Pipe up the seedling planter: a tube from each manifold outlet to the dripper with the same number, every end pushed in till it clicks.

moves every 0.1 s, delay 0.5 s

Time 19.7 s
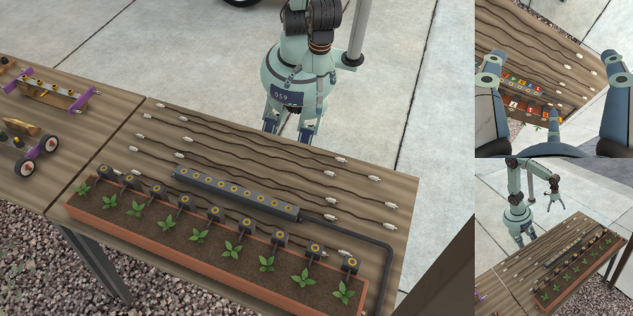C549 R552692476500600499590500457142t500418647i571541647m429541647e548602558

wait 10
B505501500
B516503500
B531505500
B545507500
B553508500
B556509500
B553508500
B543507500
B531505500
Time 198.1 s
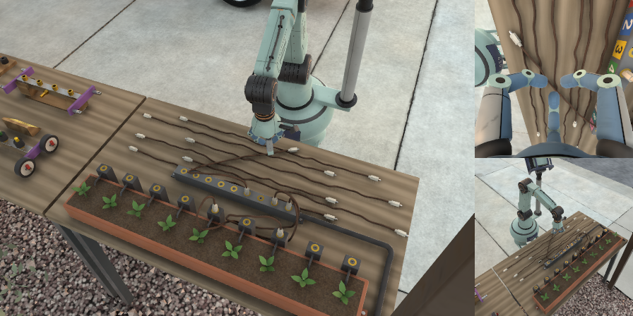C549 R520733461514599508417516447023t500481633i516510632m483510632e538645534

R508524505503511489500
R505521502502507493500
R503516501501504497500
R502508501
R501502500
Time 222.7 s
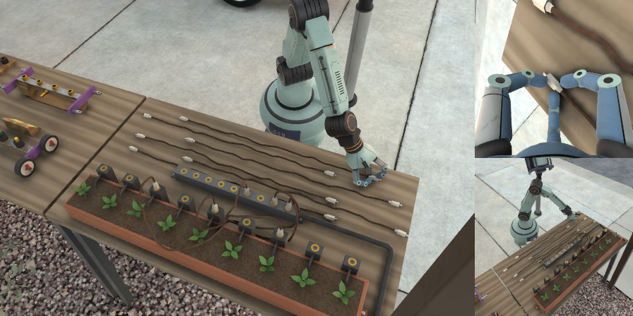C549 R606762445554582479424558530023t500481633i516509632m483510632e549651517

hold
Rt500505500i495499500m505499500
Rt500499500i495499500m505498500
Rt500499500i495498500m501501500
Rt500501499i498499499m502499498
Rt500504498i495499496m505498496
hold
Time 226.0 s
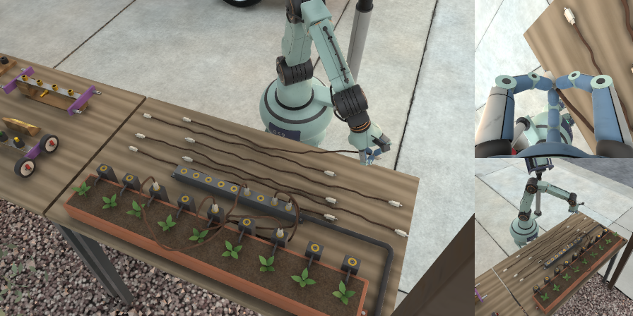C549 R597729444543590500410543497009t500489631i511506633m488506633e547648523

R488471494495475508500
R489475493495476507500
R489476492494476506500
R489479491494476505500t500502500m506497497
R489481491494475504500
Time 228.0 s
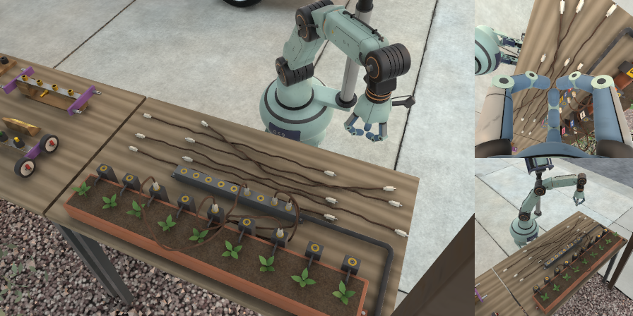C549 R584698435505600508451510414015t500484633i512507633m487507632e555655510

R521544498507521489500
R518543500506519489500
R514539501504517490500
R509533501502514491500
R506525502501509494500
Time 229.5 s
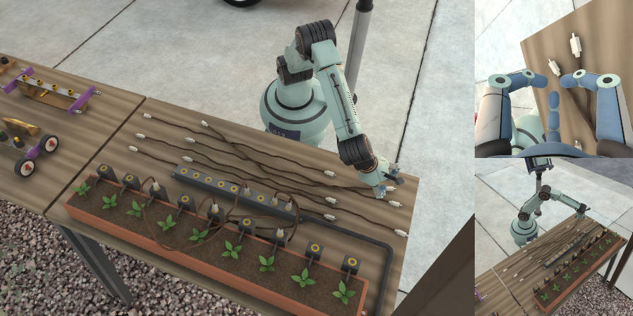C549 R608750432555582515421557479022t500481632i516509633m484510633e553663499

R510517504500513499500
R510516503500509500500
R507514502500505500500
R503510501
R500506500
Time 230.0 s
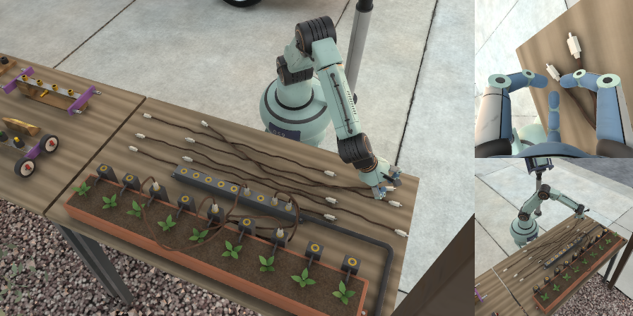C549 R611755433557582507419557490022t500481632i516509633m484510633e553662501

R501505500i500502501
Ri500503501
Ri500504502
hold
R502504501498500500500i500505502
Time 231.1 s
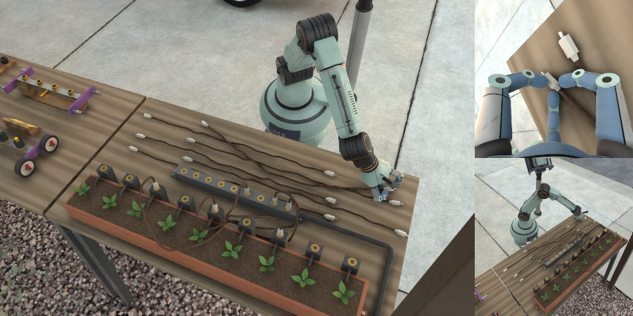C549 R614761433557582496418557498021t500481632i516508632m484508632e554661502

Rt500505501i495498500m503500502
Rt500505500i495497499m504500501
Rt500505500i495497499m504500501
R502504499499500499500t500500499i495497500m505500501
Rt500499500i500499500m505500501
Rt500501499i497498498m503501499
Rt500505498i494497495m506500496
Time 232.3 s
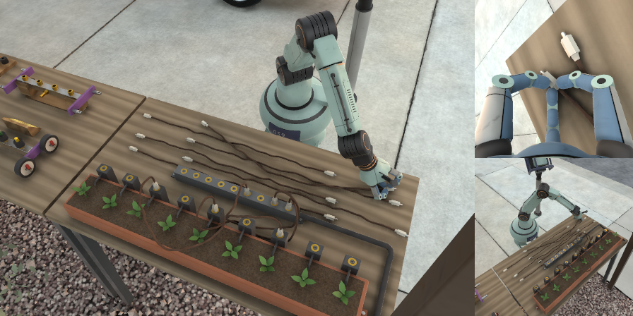C549 R614762434557582493418557496012t500485632i512506633m488504633e554660504

R500485500t500502500i492496494m507497495
R500484499
R500489500t500502500m506497496
R500496500t500500501i494498497m505499497
Rt500500501
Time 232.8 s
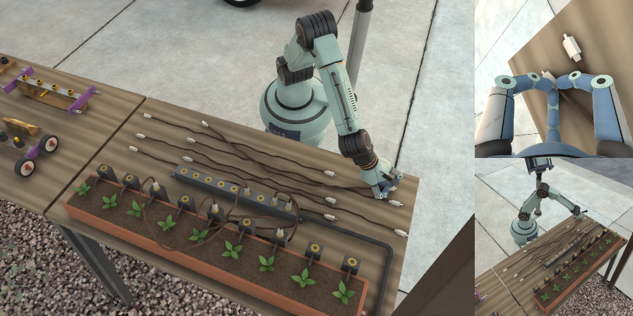C549 R615760434558581493418557496009t500489630i511506633m488506633e553659504

Rm506499497
R500500500
R502501503t500501500
R505502507i494498496
R507504511
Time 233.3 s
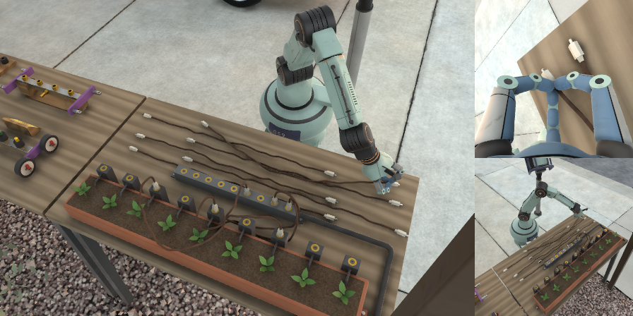C549 R615754434558581493418558496004t500491629i509504632m489504631e553657507

R508505514
R508508513
R506511510
R503512505
R501510502
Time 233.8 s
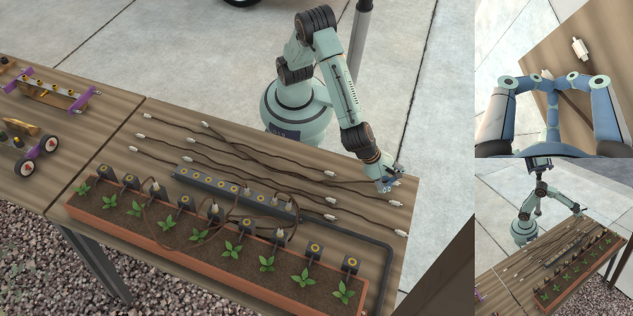C549 R616755435558581493418558496004t500492630i509504632m489504632e553657507

R500507501
hold
Rt500500501
hold
hold
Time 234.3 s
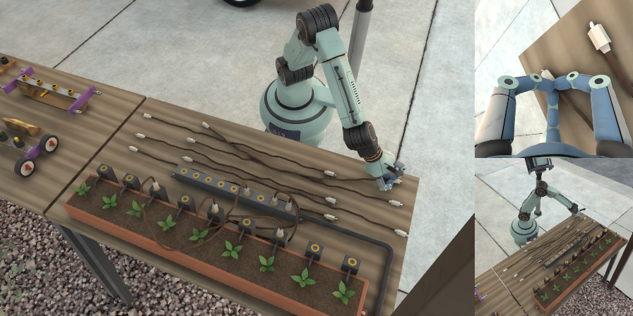C549 R620760440558581493418558496004t500492630i509504632m489504632e554657508

Rt500498501i496499497m505499497
Rt500494503i501502499m500502499
Rt500490503i506505500m495505500
Rt500490504i507506501m494505501
Rt500493502i507504501m494505501
Ri504502501m494504502
Rt500499500m495504502
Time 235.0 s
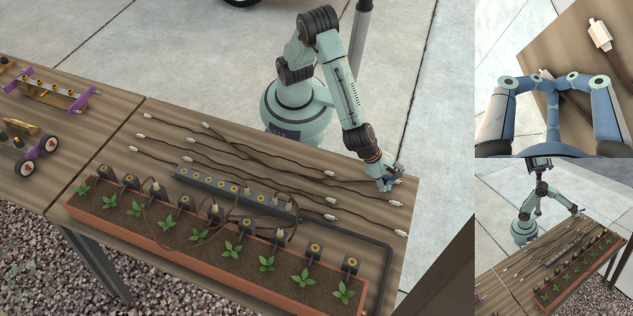C549 R619761441558581493418558496003t500492629i509504632m490504632e555657507

hold
Rm496504502
hold
R497497500
R493491500m497504502
R491487500m500501501
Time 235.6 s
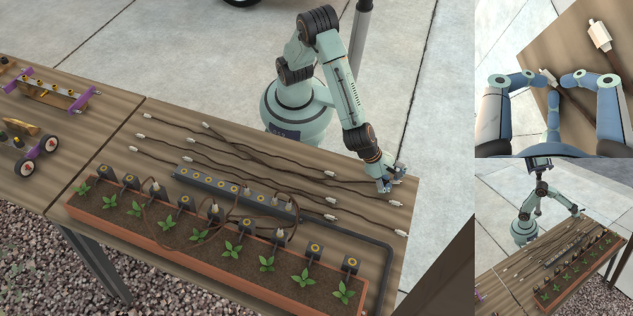C549 R619761441558581493418557496022t500481633i517510633m484508632e555657507

R491486500m502499500
R491486499m502498499
R491487499m502498499
R493491500
hold
hold
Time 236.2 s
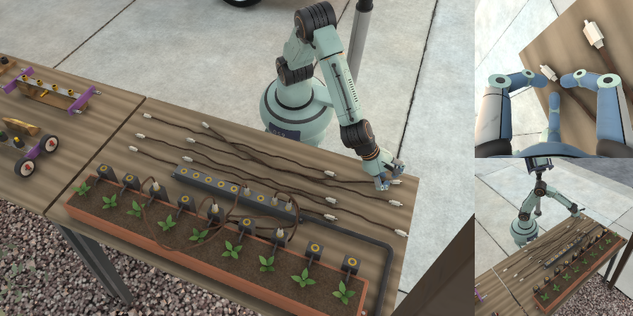C549 R616757441558581493418558496024t500481633i517510633m481512634e553656509

R505504499502499500500
R510508499503498501500
R514513499504498501500
R516514499505498500500
R514514499504498500500
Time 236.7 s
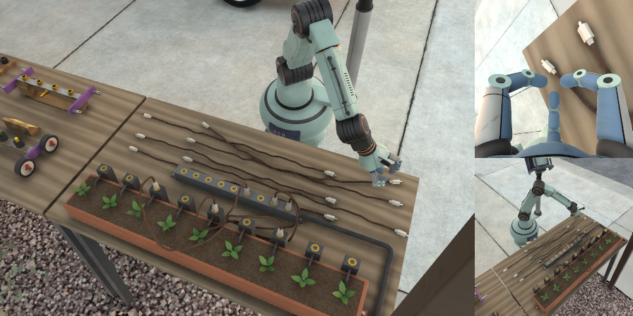C549 R613752441558581493418558496023t500481633i517510633m483510633e551654513

R510514500
R506511500
R502507500500500500500
R500504500
Ri500501500
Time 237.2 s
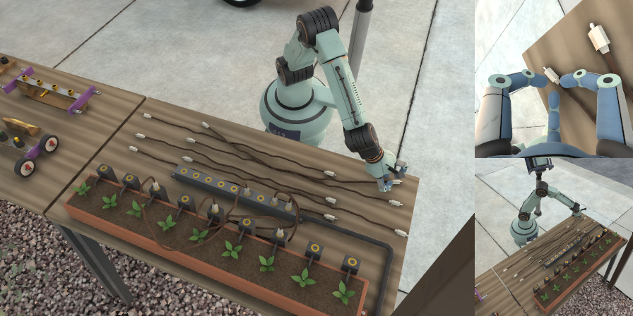C549 R620758440557582501418557497023t500481633i517510633m483510633e554658506

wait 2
R500503501t500505500i496499501m504499501
R500504501
Rt500505500i495499500m504499500
R501504500t500499500i495498500
Ri495498500m501501500
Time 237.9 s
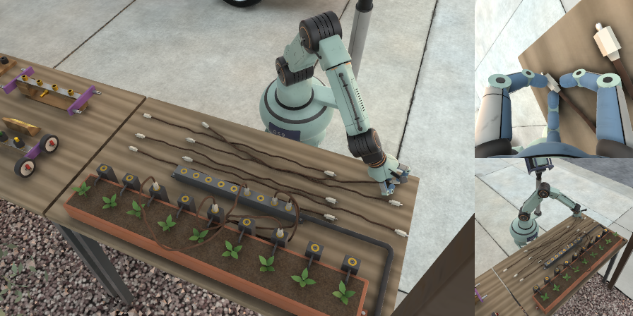C549 R622762440557582502418557497021t500481633i517508632m484508632e557660503

R501503500t500499500i495498500
R501500500t500501499i498500499m503500499
R501497500t500504498i497499497m506499497
R501492500i497499497m506498497
R500487500t500504499i496498497m506497497
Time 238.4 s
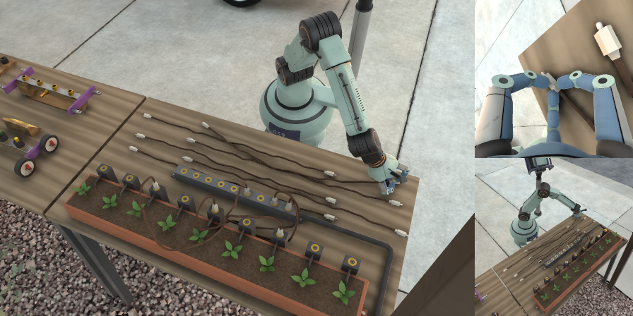C549 R621762440557582502418557497015t500483633i512506633m486507633e557660503

R500485500t500503499i494497496m506497496
R500485500t500504499m507497496
R500491500t500504498i492496495m508496495
R500497500i492496494
Rt500504498i491495494m509495494
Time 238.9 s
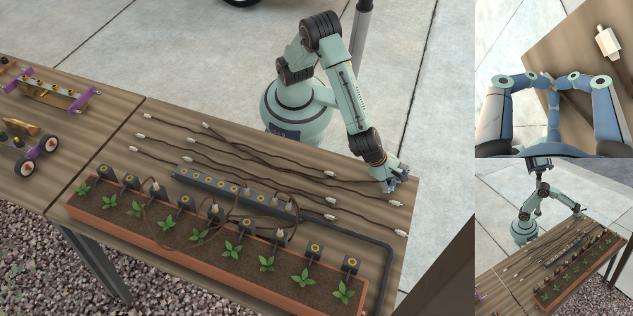C549 R622760440557582502418557497011t500485631i510505632m488507632e556660504

hold
R500499500
R499491499500499501500
R497482499500497502500
R494473499500493504500
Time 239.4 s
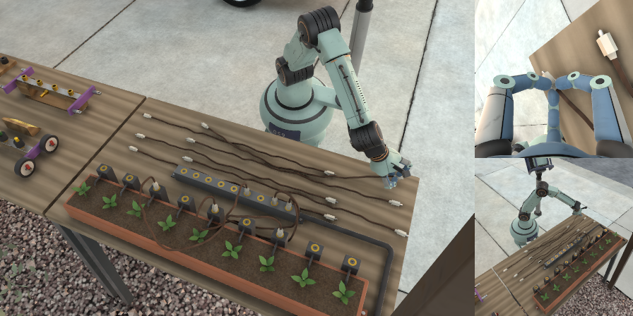C549 R622755440557582502418557497009t500488630i510505633m488506633e556658506

R490465497499488507500
R486456496498483509500
R482449496497480511500
R480447496496479512500m508496494
R480446496495478512500
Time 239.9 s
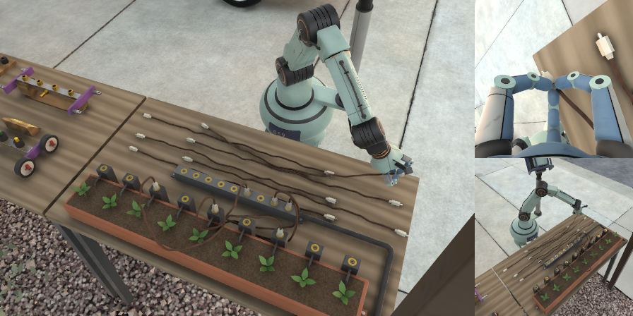C549 R621749440555583504417555494008t500488630i510505633m488506633e555657508

R478448496495477511500t500502500i493496495
R475449496494476511500t500502500m508497495
R471453496492476510500
R468457497492477509500
R464459497492476508500
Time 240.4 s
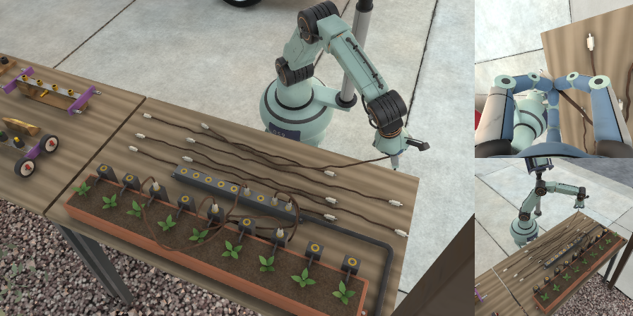C549 R611723439535593514415538462006t500489629i509504633m489505632e556656509

R461463496491476508500
R457467497490476506500
R454469498490476505500
R449473497490477504500
R446479496489478503500
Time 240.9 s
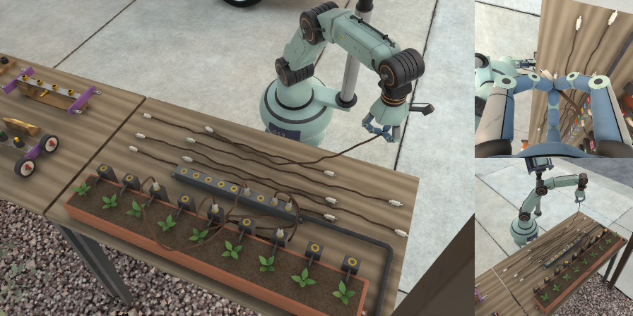C549 R594697437510599511435515425006t500489630i509504633m489505633e558656509

R441488496489480501500
R438498496489483500500
R439510496491489499500
R443519496492494498500
R445528495492497497500
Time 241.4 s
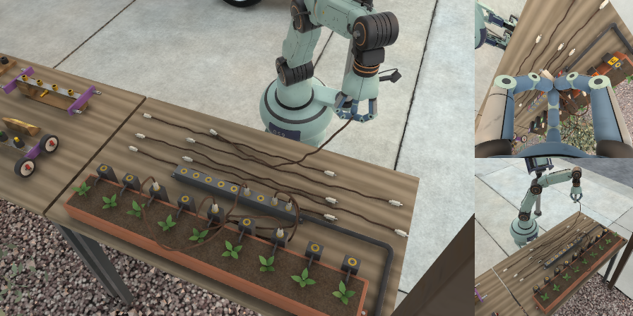C549 R568680436499600494474494404006t500489630i509504633m489505633e551651517

R448534495493500496500
R452539495495503496500
R454543495496506497500
R455545495496507497500
R456546496495507496500
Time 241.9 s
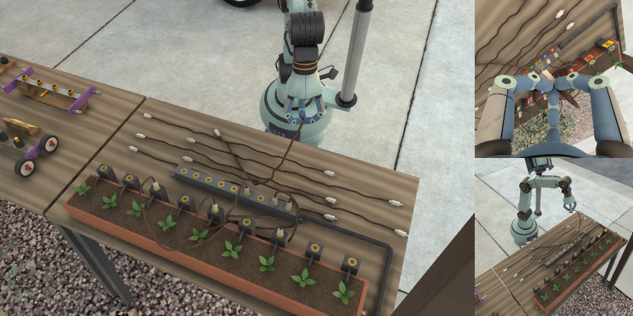C549 R535684435504597476496476403006t500489630i509504633m489505633e541645532

R458546495495506497500
R460545495496506497500
R464543495496506497500
R471538495497505498500t500502500i491497494m508497495
R480534495498503499500
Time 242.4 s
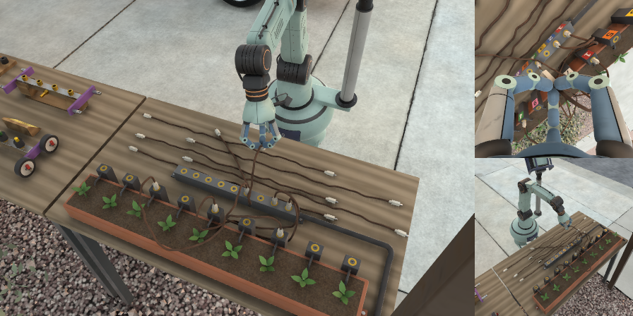C549 R509707433509594466486468406006t500489630i509504633m489505633e538645534

R489530495499502500500
R495523496
R498517497
R500509498
hold
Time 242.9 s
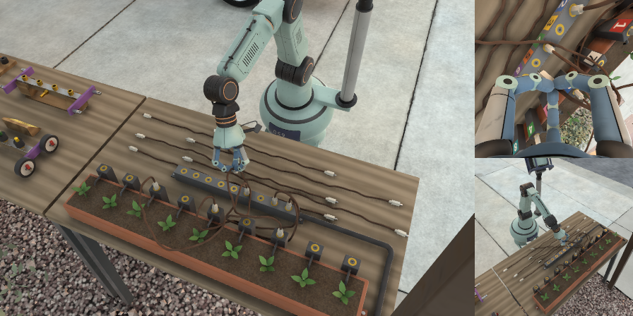C549 R490730430511590459475462411003t500492629i509503633m490504632e530649527

hold
hold
hold
hold
hold
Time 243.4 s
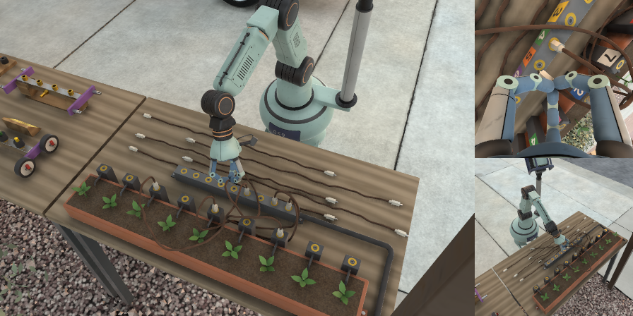C549 R488739429510590458474462411003t500492629i509503633m490504632e527652522

hold
R500503500497500497500
R501505501494500494500t500502500i490497494m509497495
R500506501493500494500
R500506500494500494500i490497493m509497494
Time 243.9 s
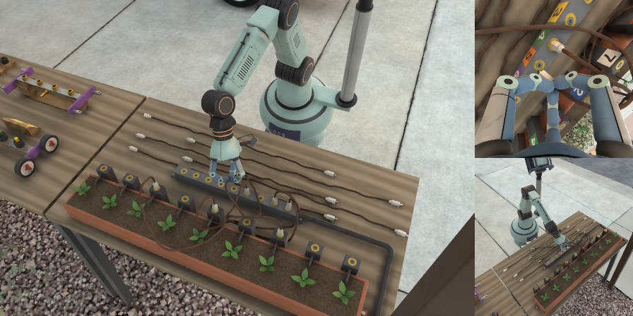C549 R488739429510590458474462411003t500492629i509503633m490504632e527652522

R500507499496500496500i489497493m510497494
R499506497t500503499
R498507497
R498507497
R500504500503500505500
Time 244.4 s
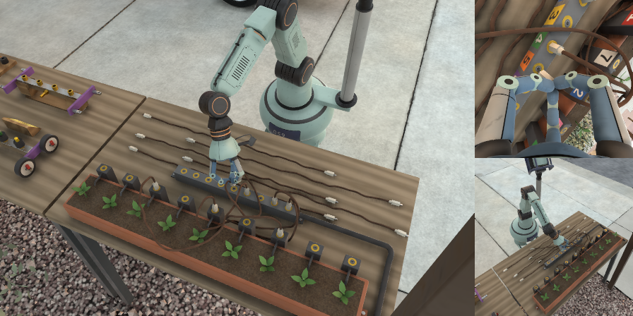C549 R488741429516585451471456415003t500492630i509502633m490504633e526652523

R503502504506499511500
R506502506507498513500
R506503506507499513500t500502499i489495492m510495493
R505503506507499513500
R505503506506499513500
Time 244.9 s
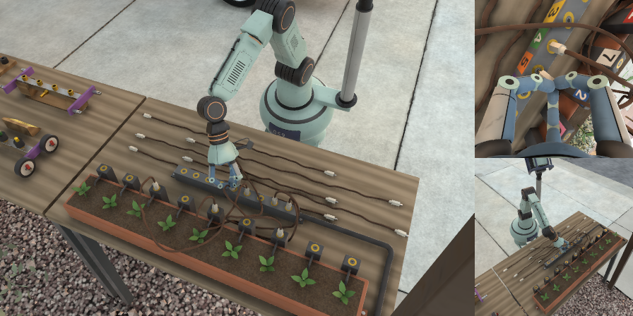C549 R487745427517584449471455416002t500493629i509503634m490504633e524653521

R504503504504499508500
hold
hold
hold
hold
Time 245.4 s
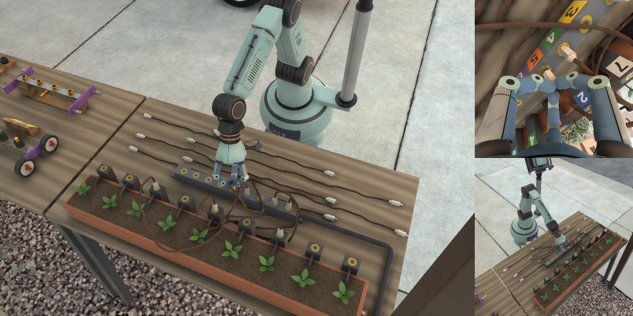C549 R489744430498592460483460410002t500494630i509504634m490505633e529651523

hold
hold
hold
R500504501
R500506501t500505497i484492488m515493489
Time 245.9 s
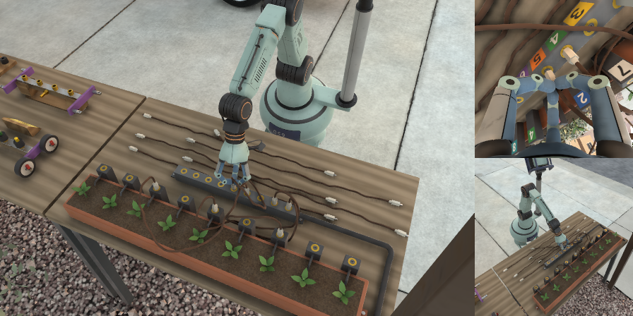C549 R490744430494592462485461409002t500494630i509504634m490504633e531650524

R501508502t500507495i482491485m517492486
R501509502
R501510502
R500512502t500506496
R500513501
R500514501
